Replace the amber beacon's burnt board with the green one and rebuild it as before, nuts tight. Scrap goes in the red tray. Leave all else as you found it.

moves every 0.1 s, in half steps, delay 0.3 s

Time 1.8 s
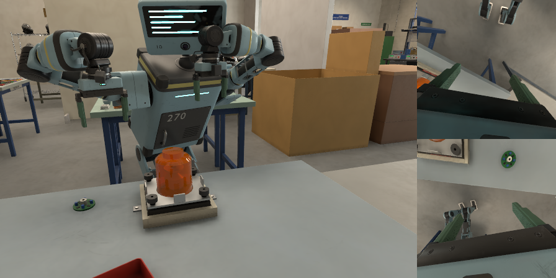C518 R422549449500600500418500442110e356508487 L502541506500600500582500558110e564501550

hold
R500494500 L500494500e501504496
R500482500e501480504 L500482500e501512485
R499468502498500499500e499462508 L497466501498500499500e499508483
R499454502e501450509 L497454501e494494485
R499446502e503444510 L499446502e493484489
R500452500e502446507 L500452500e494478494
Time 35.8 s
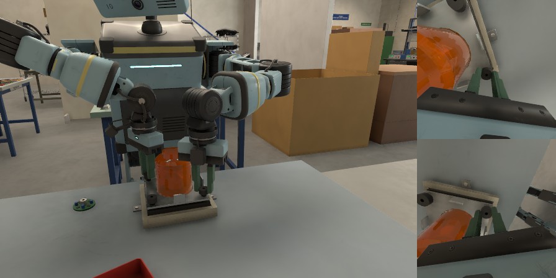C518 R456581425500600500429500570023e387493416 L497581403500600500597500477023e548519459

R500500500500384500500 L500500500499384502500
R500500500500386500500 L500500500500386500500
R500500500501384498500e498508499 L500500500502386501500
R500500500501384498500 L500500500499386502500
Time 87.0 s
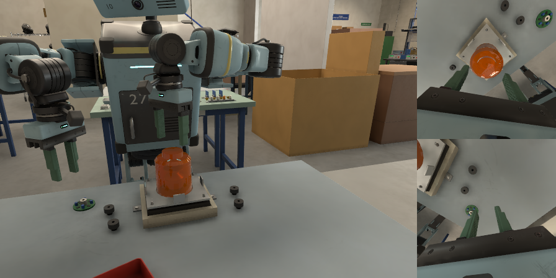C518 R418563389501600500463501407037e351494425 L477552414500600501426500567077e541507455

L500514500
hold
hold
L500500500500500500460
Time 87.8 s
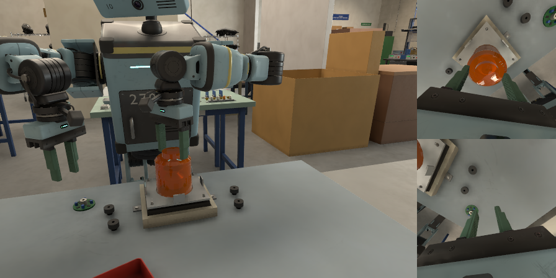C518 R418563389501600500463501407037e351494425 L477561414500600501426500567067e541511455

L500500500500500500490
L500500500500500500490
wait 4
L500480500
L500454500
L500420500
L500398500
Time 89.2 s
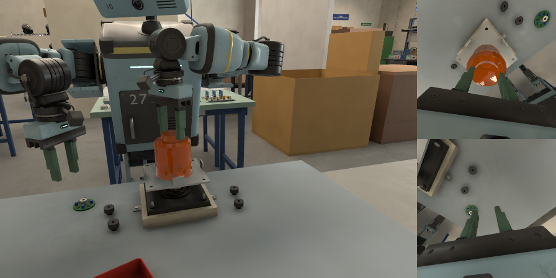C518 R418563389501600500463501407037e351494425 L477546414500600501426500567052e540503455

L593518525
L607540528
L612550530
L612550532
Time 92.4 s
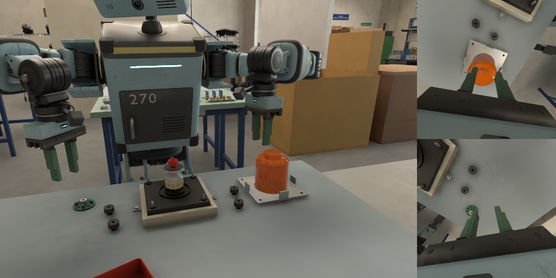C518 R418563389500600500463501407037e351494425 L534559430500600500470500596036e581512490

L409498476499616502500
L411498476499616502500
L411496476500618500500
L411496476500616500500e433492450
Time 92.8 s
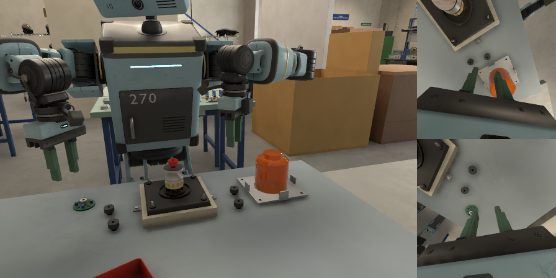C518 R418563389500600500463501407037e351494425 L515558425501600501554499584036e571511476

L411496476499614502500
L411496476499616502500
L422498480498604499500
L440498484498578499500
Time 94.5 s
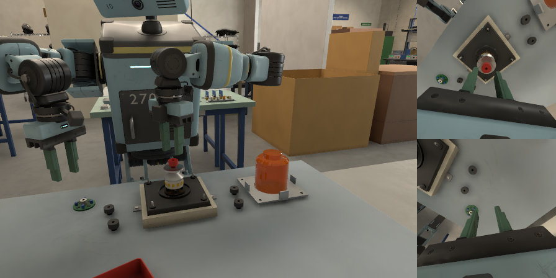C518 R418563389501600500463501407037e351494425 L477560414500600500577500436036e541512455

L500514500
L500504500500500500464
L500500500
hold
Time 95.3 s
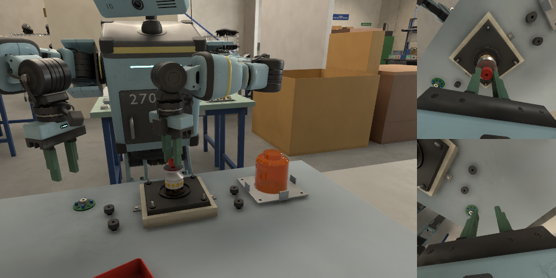C518 R418563389501600500463501407037e351494425 L477567414500600500577500436024e541516455

L500500500500410500500
L500500500500392500500
L500500500500386500500
L500500500500384500500
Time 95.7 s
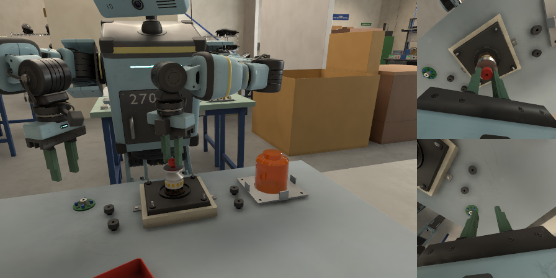C518 R418563389501600500463501407037e351494425 L477567414500600500593500462024e541516455

L500500500500386500500
L498500499500386500500e500496500
L498500499502386501500
L498500499502384501500
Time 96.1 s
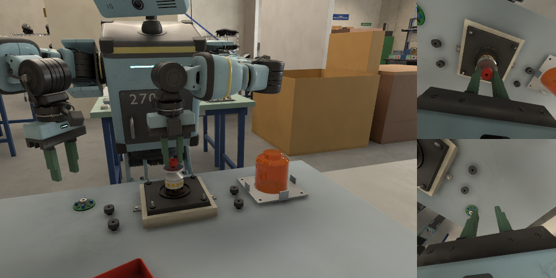C518 R418563389501600500463501407037e351494425 L477567414500600500590500544024e541517455

L498500499500386500500
L498500499500386500500
L498500499500384500500
L498500499500386500500
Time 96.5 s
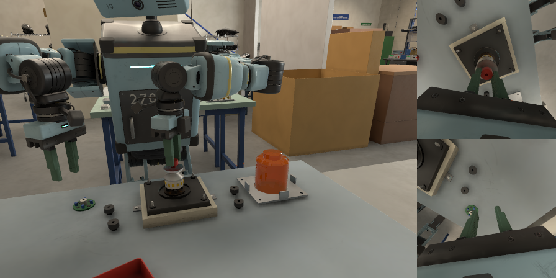C518 R418563389500600500463501407037e351494425 L477567414500600500526500597024e541516455

L498500499500386500500
L497500497500386500500
L497500497499386502500
L499500497499384502500
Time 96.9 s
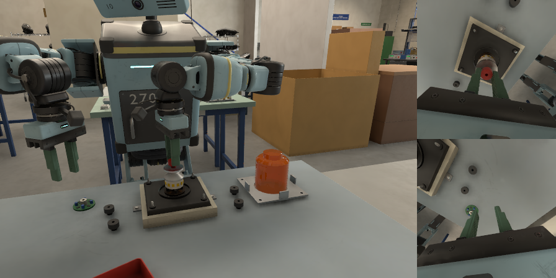C518 R418563389501600500463501407037e351494425 L477567414501600500444500583024e541517455

L499500497499384502500
L499500497499384502500
L499500497499384502500e500500500
L499500497499386502500
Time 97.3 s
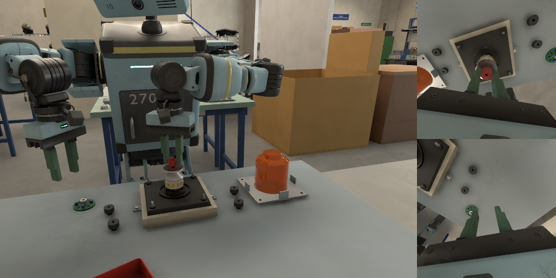C518 R418563389501600500463501407037e351494425 L477567414501600500401501512024e541519455

L499500497499386502500
L499500497499384502500
L499500497500386500500
L501500498500400500500
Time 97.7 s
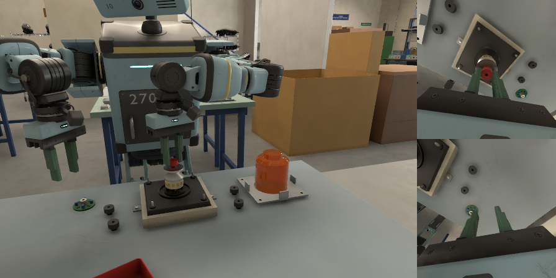C518 R418563389501600500463501407037e351494425 L477567414500600500425501434024e541519455

L501500498500418500500
L501500498500450500500
hold
L501500498500496500500
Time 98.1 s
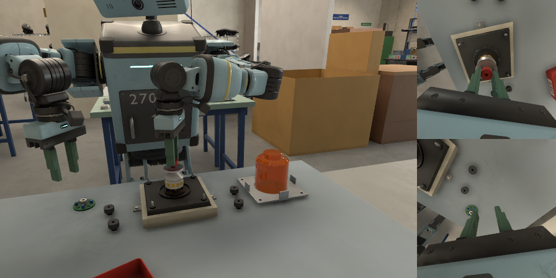C518 R418563389501600500463501407037e351494425 L477567414500600501494501400024e540521455

hold
hold
L501500498500502500510
L501500498500502500509
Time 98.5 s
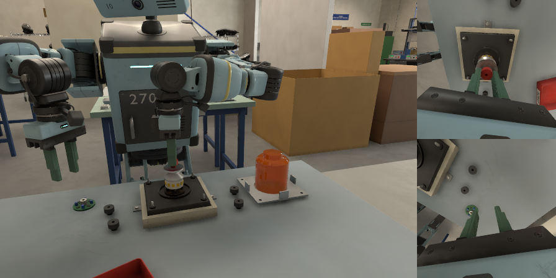C518 R418563389501600500463501407037e351494425 L477567414500600500509500400024e540521455

hold
hold
L499500502500504500500
L499500502500528500500
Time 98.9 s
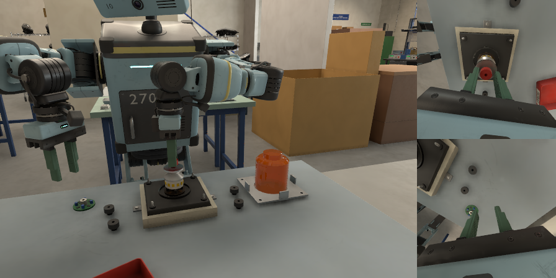C518 R418563389501600500463501407037e351494425 L477567413500600500509500400033e540521455

L500500500500558500500
L500500500500586500500
L500500500500606500500
L500500500500614500500
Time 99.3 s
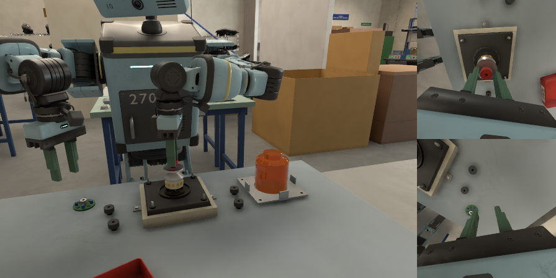C518 R418563389501600500463501407037e351494425 L477567414500600500494500400033e540521455

L500500500499614502500
L500500500499616502500
L500500500498616499500
L500500500498616499500
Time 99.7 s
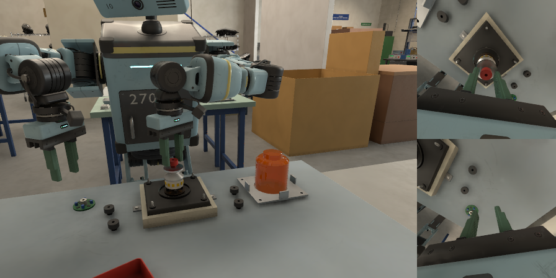C518 R418563389501600500463501407037e351494425 L477567414500600501426501433033e540520455

L500500500500616500500
L500500500500614500500
L500500500500614500500
L500500500500614500500
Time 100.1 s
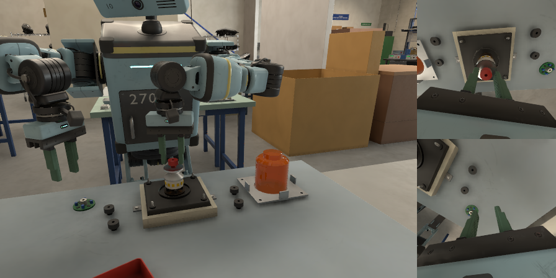C518 R418563389501600500463501407037e351494425 L477567414500600500401500512033e541519455

L500500500500614500500
L500500500500614500500
L500500500500614500500
L500500500500616500500
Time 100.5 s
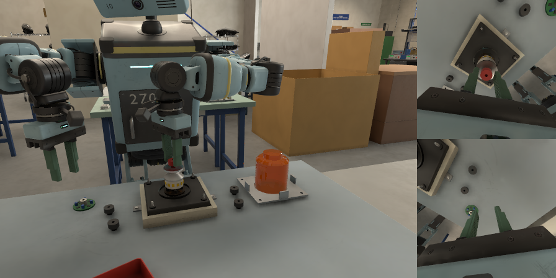C518 R418563389501600500463501407037e351494425 L477567414500600500444500583033e541518455

L500500500500614500500
L500500500500614500500
L500500500500614500500
L500500500500616500500
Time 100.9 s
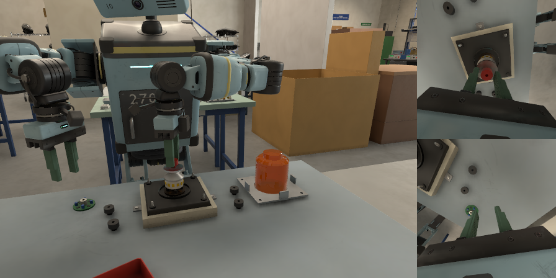C518 R418563389501600500463501407037e351494425 L477567414501600500526500597033e541517455

L500500500500616500500
L500500500500614500500
L500500500500614500500
L500500500500612500500
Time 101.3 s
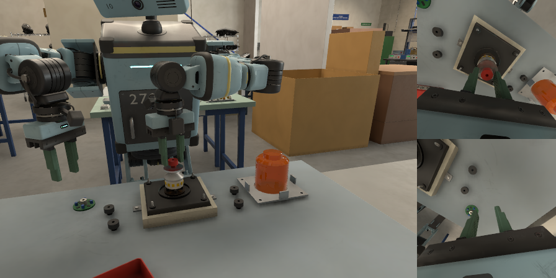C518 R418563389501600500463501407037e351494425 L477567414500600500590500544033e541516455

L503500499500602500500
L503500499500586500467
L500500500500554500500
hold
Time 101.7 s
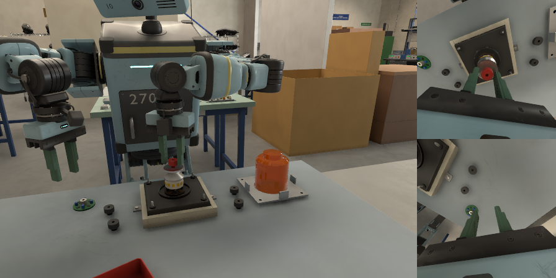C518 R418563389501600500463501407037e351494425 L477567414500600500593500463033e541516455

hold
L500500500500498500500
L500500500500474500500
L500500500500442500500
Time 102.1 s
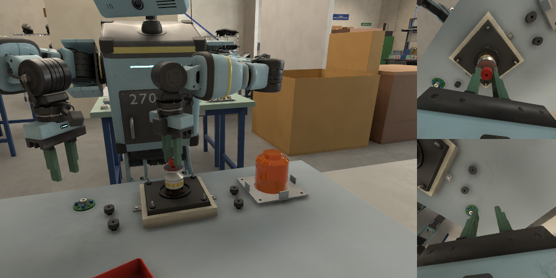C518 R418563389501600500463501407037e351494425 L477567414500600500576500436025e541516455

L500500500500416500500
L500500500500398500500
L500500500500388500500
L498500499500386500500e499496497
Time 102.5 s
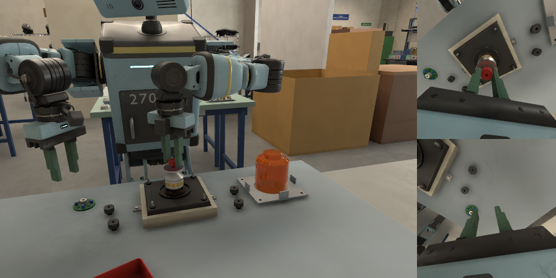C518 R418563389501600500463501407037e351494425 L477567414500600500591500460024e541516455

L498500499500384500500
L498500499502384501500
L498500499502384501500
L498500499500384500500
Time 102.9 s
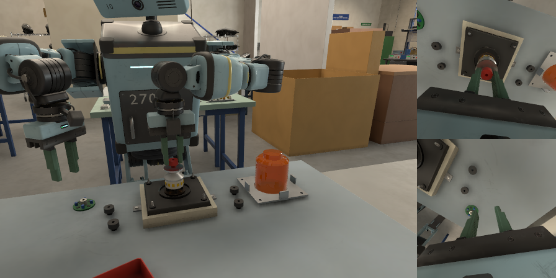C518 R418563389500600500463501407037e351494425 L477567414500600500592500540024e541516455

L498500499500386500500
L498500499500386500500
L498500499500386500500
L498500499502386501500
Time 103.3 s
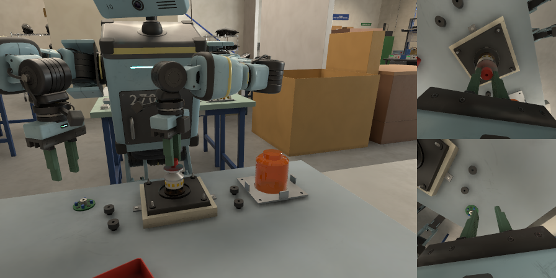C518 R418563389501600500463501407037e351494425 L477567414500600500529500596024e541516455

L498500499502386501500
L498500499500386500500
L498500499499386502500
L498500499499386502500
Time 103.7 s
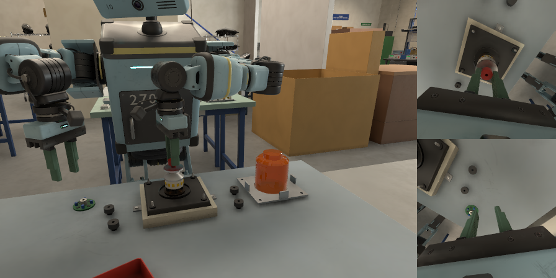C518 R418563389501600500463501407037e351494425 L477567414500600500457500590024e541517455

L499498497500384500500
L499498497500384500500
L499498497499384502500
L499498497499386502500e500498500
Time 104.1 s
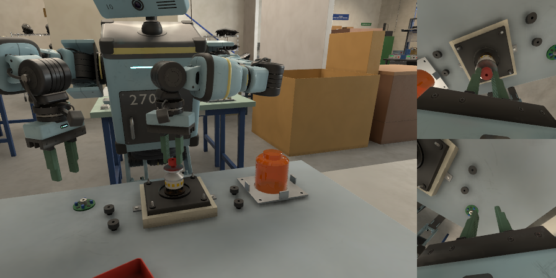C518 R418563389501600500463501407037e351494425 L477567414501600500401501517024e541518455

L499498497500386500500
L499498497499384502500
L499498497499386502500
L501498498500396500500
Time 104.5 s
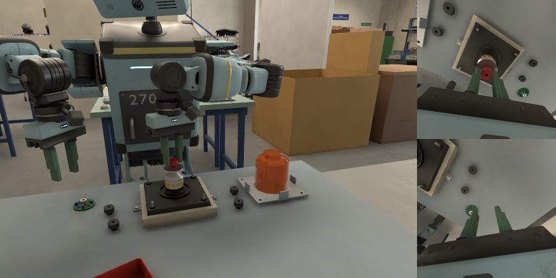C518 R418563389501600500463501407037e351494425 L477567414501600500423501437024e541519455

L500498500500414500500
L500498500500444500500
L500498500500476500500
hold
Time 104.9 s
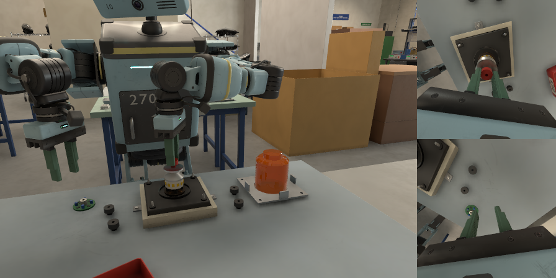C518 R418563389501600500463501407037e351494425 L477567414500600500491500400024e541520455

hold
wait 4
L500496500500500500510
L500496500500500500509
hold
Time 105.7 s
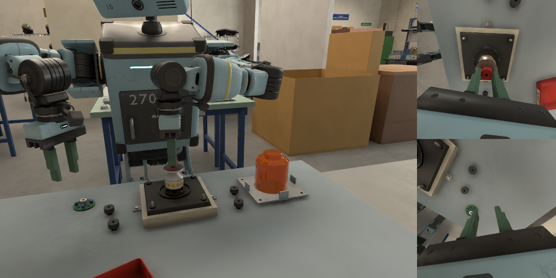C518 R418563389501600500463501407037e351494425 L477567414500600500509500400024e540520455

hold
L500502500500510500500
L500502500500538500500
L500502500500568500500
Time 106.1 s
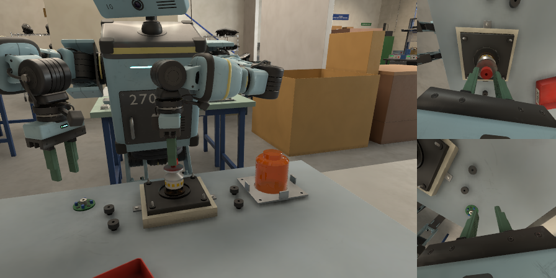C518 R418563389501600500463501407037e351494425 L477566414500600500509500400033e540520455

L500500500500592500500
L500500500500608500500
L500500500500614500500
L500500500500616500500
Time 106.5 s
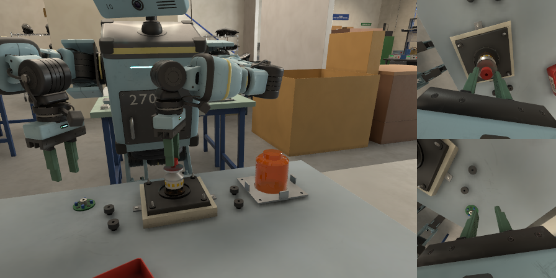C518 R418563389501600500463501407037e351494425 L477566414500600500474500404033e540520455

L500500500500614500500
L500500500499614502500
L500500500499616502500
L502500501498614499500
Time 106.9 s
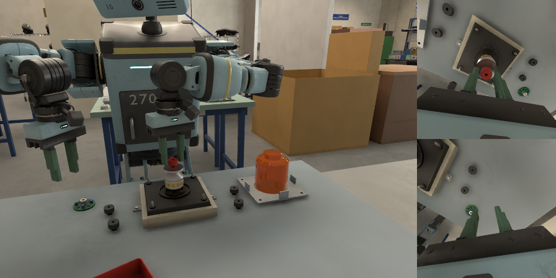C518 R418563389501600500463501407037e351494425 L477566414500600501410501456033e541519455

L500500500498614499500
L500498500500614500500
L500500500500614500500
L500500500500614500500
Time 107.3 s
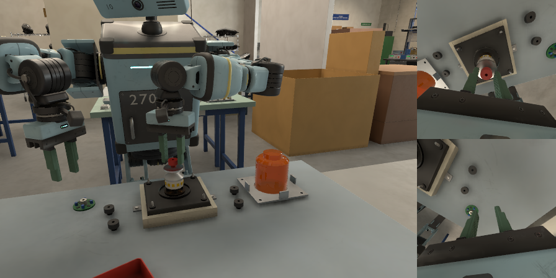C518 R418563389501600500463501407037e351494425 L477566414500600500408500539033e541518455

L500500500500614500500
L500500500500614500500
L500500500500614500500
L500500500500614500500
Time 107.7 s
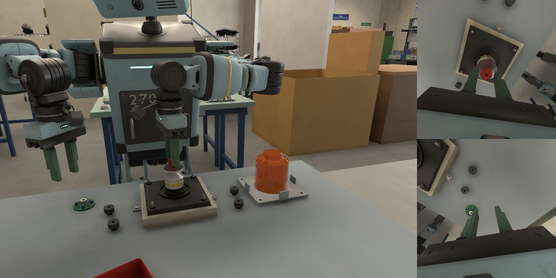C518 R418563389501600500463501407037e351494425 L477566414500600500469500595033e541517455

L500500500500614500500
L500500500500614500500
L500500500500616500500
L500500500500614500500
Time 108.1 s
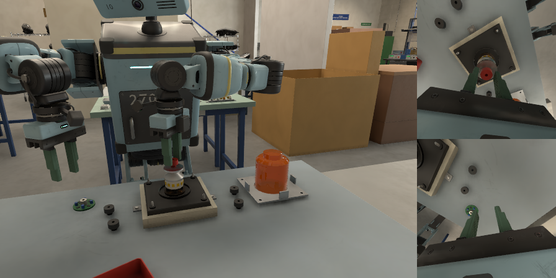C518 R418563389501600500463501407037e351494425 L477566414500600500551500586033e541517455

L500500500500614500500
L501500498500616500500
L501500498500612500500
L500500500500596500500
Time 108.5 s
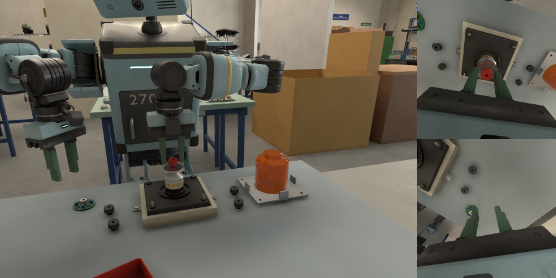C518 R418563389501600500463501407037e351494425 L477566414500600500598500518033e541516455

L499500502500576500467
L500500500500542500500
hold
hold
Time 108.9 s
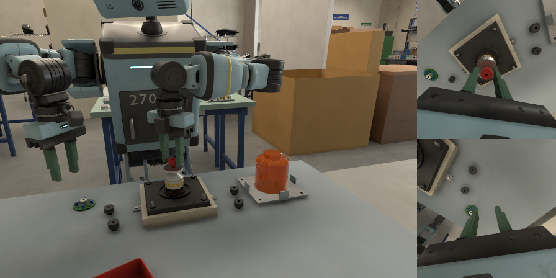C518 R418563389501600500463501407037e351494425 L477566414500600500584500445031e541516455

L500500500500492500500
L500500500500466500500
L500500500500436500500
L500500500500408500500e502494501
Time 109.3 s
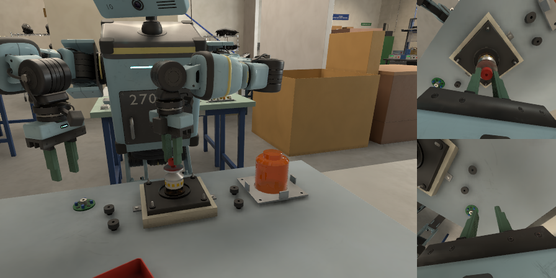C518 R418563389501600500463501407037e351494425 L477566414500600500577500436025e541516455

L500500500500392500500
L500500500500386500500
L500500500500384500500
L500500500500384500500
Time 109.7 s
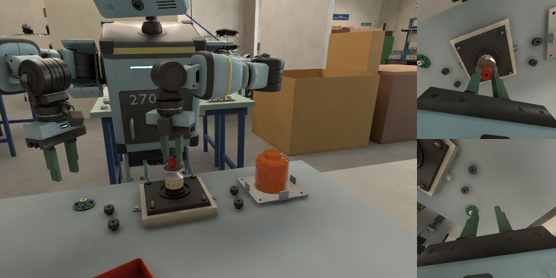C518 R418563389501600500463501407037e351494425 L477566414500600500599500484025e541515455

L500500500500386500500
L500500500500386500500
L500500500500386500500
L500500500500386500500
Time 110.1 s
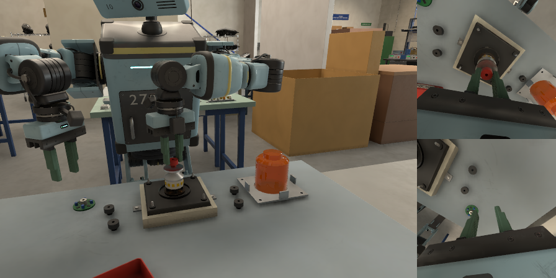C518 R418563389501600500463501407037e351494425 L477566414500600500577500564025e541516455

L500500500500386500500
L500498500500384500500
L500498500500384500500
L498498499500384500500
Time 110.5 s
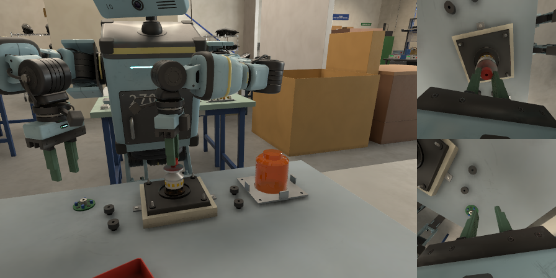C518 R418563389501600500463501407037e351494425 L477566414500600500503500600025e541516455

L498498499500386500500
L500498500499386502500
L500498500499386502500
L500498500500386500500
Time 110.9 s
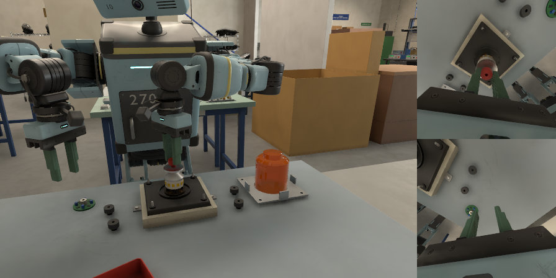C518 R418563389501600500463501407037e351494425 L477566414501600500434500575025e541517455

L500498500502384501500
L498498499501384503500e500498500
L500498500500386500500
L500498500500386500500
